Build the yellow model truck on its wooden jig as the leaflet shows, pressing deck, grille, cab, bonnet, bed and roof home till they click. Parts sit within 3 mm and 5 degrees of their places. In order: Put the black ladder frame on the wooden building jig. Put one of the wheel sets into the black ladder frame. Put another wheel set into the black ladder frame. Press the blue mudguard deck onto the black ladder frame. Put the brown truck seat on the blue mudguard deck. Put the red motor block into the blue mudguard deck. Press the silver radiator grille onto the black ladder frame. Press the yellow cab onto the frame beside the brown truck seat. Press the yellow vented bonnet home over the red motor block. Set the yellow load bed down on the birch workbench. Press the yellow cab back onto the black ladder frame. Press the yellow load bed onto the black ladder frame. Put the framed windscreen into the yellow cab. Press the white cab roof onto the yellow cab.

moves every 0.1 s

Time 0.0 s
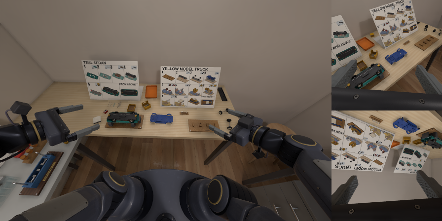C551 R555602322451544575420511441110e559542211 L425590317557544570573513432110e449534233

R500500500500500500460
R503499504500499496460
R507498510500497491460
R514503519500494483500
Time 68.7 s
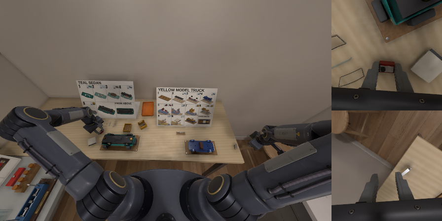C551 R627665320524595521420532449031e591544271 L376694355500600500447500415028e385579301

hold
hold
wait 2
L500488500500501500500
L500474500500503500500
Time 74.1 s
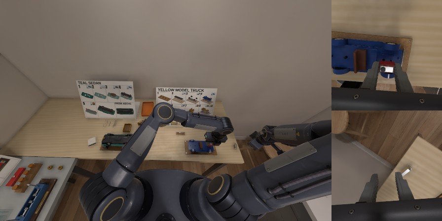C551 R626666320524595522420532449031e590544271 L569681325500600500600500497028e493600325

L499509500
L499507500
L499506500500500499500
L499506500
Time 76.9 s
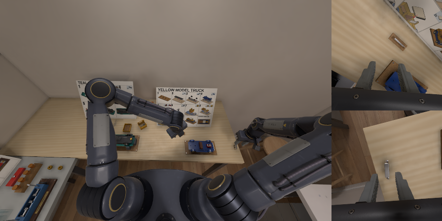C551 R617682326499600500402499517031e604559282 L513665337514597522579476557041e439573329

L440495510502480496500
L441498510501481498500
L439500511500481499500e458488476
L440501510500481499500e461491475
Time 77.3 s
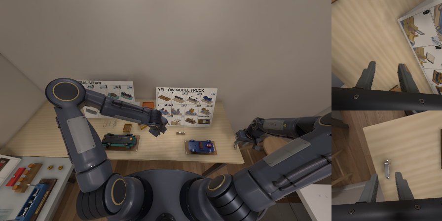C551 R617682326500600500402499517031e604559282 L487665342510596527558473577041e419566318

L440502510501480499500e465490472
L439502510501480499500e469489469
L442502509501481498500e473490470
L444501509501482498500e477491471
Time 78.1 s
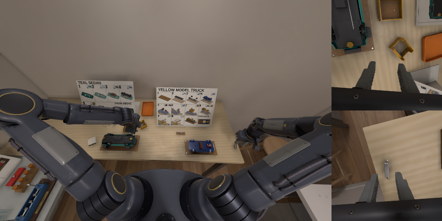C551 R617681326500600500402500517031e604559282 L451666349501595532520469593041e400559298

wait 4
L500500499
hold
L500500499
hold
hold
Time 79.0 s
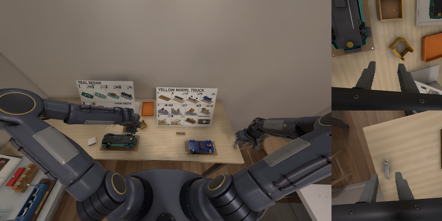C551 R617681326500600500402500517031e604559282 L451666348501595532520469593041e400559298

R500511499500502500500
R500522499500504500500
R499524500
R500518500500501499500
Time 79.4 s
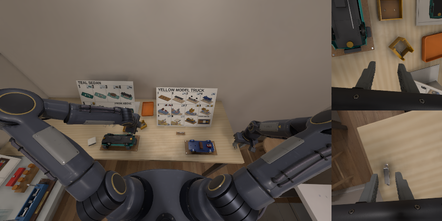C551 R617690326500600500402500521031e606563286 L451666348501595532521469593041e400559298

R499510499
R499502499500501500500
hold
R500499499
R500500499500500500469
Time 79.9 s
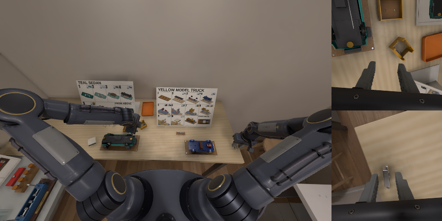C551 R617691326500600500402500522031e607565288 L451666348501595532521469593041e400559298

hold
hold
hold
hold
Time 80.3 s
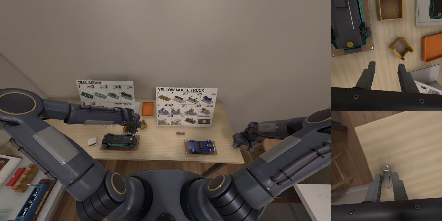C551 R617691326500600500402500522012e607565288 L451666348501595532521469593041e400559298

hold
hold
hold
R498488499500496500500
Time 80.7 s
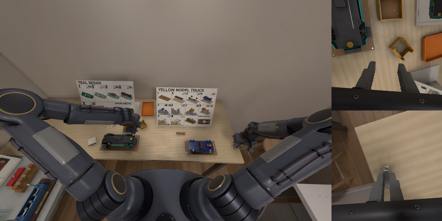C551 R617691326500600500402500521009e607565287 L451666348501595532521469593041e400559298

R496479499501490499500
R491478499501480499500
R487483499501471499500
R485488500501467499500
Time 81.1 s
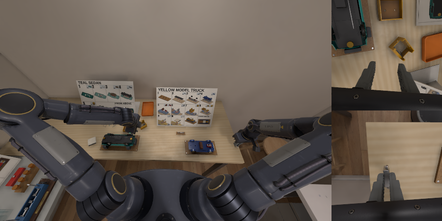C551 R613683326501600501401501488009e605560282 L451666348501595532521469593041e400559298

R484491499502465498500
R485492499502465498500
R485492499501465498500
R485492499500465498500
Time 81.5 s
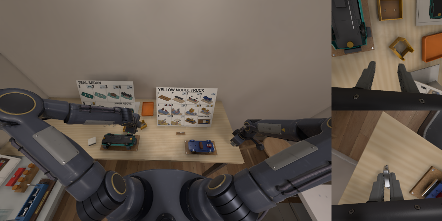C551 R606680326503600504421505439009e604557279 L451666349501595532521469593041e400559298

R484493499501465497500
R485493499501466497500
R485493499500465497500
R485493499499465497500
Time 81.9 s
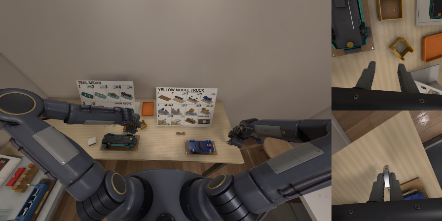C551 R600677326505600507463508407009e603555277 L451666349501595532521469593041e400559298

R484494499499465497500e497496500
R484496499499466498500e498498501
R484497499498465498500
R485497498497465498500
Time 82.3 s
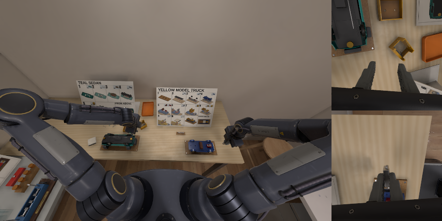C551 R593675326505600507515506401009e602554276 L451666349501595532521469593041e400559298

R485498498497465499500
R484499498497466500500
R484499498497466500500
R484499498498465500500
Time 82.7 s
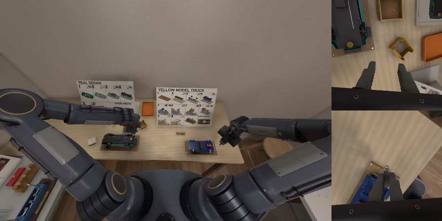C551 R586675325503600504563502422009e604556277 L451666349501595532521469593041e400559298

R485499498498465500500
R485498498498465500500
R484499498497465500500
R484500498498466500500
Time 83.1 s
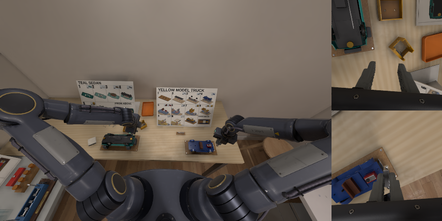C551 R580675325501600501593500464009e605558278 L451666349501595532521469593041e400559298

R485501499498467500500
R488505499499475501500
R493508499499484501500
R497505499500492500500
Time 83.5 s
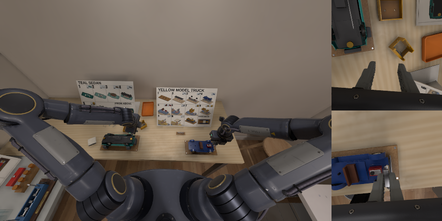C551 R575677325500600500600500496009e607562281 L451666348501595532521469593041e400559298

hold
R499499499500500500500
hold
hold
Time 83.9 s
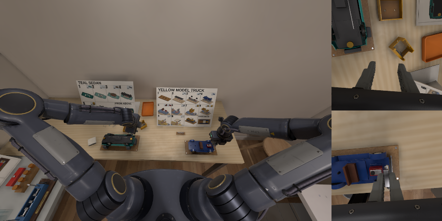C551 R575677325500600500600500497009e608562282 L451666348501595532521469593041e400559298

R500505499
R500509499
R500509500
R500508500
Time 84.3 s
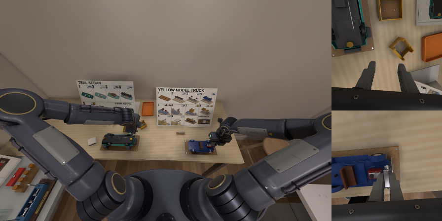C551 R575681325500600500600500497009e608564284 L451666348501595532521469593041e400559298

R500507499
R500506499
R500505499
R500504499
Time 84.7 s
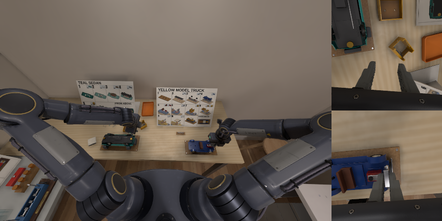C551 R575684325500600500600500497009e609566286 L451666349501595532521469593041e400559298

R500504499
R500505499
hold
hold
R500500499
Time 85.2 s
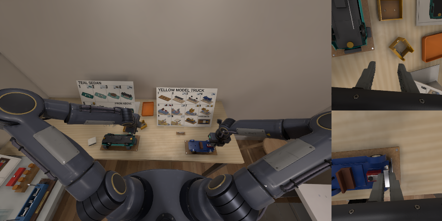C551 R576684325500600500600500497009e609566286 L451666349501595532521469593041e400559299

R500496499
hold
R499496498
hold
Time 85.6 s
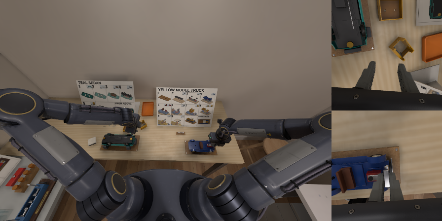C551 R575682325500600500600500497009e609565285 L451666348501595532520469593041e400559298

hold
hold
R500502499
R500504499500500500514
R500503499500500500513
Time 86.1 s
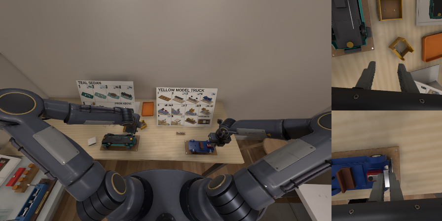C551 R576683325500600500600500496009e609566285 L451666348501595532521469593041e400559298

hold
hold
hold
hold
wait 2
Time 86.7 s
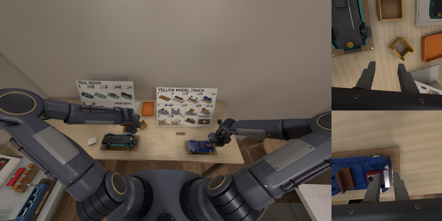C551 R576684325500600500600500497022e609566286 L451666348501595532521469593041e400559298

R494489501501503500500 L493494499500495499500
R486479505502508501540 L485490500500490498500
R468479511504518502540 L472491500500482497500
R451485517506528504540 L462496500500475496500
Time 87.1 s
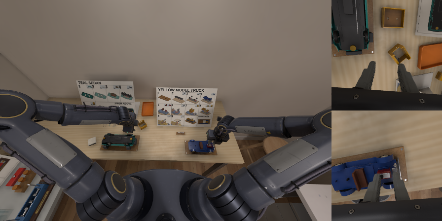C551 R568677328499600503598502482022e605562286 L444663349499595532505469595041e399556293

R443490520506532505540 L457502501501473495500
R442492521506533506540 L458506501501474495500
R441492521506534508538 L467506499501479497500e493502492
R441492520506535509500 L479505499501486498500
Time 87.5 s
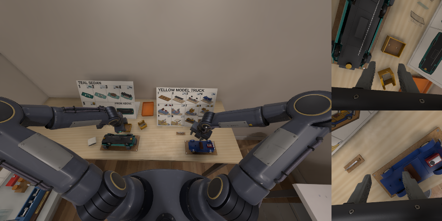C551 R544674337494599514578513439065e594561299 L428665349494595531468468589041e397555287

R440492521505535510500 L489502499501493499500
R441493521504534511500
R440495521503535512500e463508530 L500499499
R442499520502534512500e462512529 L500500499500500500500
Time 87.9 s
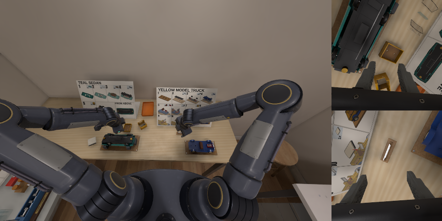C551 R518671346490597524535526410074e578562312 L425666349492595531462468587041e396555286

R440502521500534512500
R441504520498534513500
R439505520497534514500
R441506519497533513500
